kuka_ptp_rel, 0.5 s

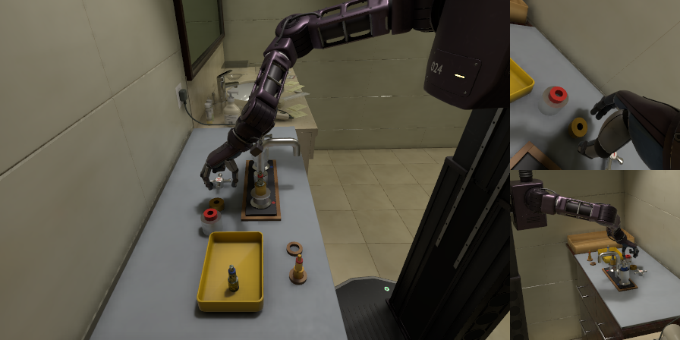R joints 78 32 -114 91 -147 53 -87, 555 -105 910, 1 0 -100, 100 -4 1, 46, tips 13 10 105, 20 69 106, 6 69 105, -9 34 51, -18 33 47. Torso joints 783. Base. Camera 504 477 1321, -5 -84 -54, -100 8 -3

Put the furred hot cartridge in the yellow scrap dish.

PTP_REL {A1 7.77, A2 10.38, A3 -2.14, A4 23.03, A5 -0.63, A6 0.99, A7 -8.17}
GRIP(46.7)
SET_ring({ring_x 0.0, ring_y 1.2, ring_z 4.3})
SET_little({little_x -0.2, little_y -1.0, little_z 0.8})
